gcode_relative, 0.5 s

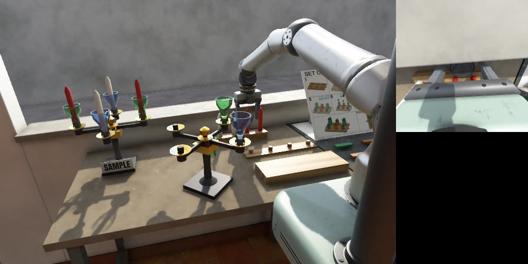R 741 25 77, 0 0 -100, 0 -100 0, 78. Base. Camera -282 416 488, 91 -14 -40, -18 -98 -7

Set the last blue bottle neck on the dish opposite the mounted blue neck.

G91 G1 X-0.3 Y0.1 Z-2.4 A0.0 B0.0 C0.0 S50.9
